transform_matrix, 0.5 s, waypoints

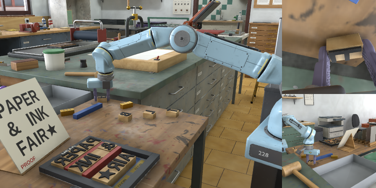R 265 -685 19, -10 -9 -99, 72 -69 -1, 41. Base. Camera 1044 132 388, -74 -60 -30, -63 78 0
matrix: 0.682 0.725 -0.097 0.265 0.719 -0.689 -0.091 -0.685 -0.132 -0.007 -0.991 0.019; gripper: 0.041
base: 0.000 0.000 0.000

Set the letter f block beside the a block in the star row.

matrix: 0.752 0.651 -0.105 0.273 0.646 -0.759 -0.080 -0.676 -0.132 -0.007 -0.991 0.056; gripper: 0.035
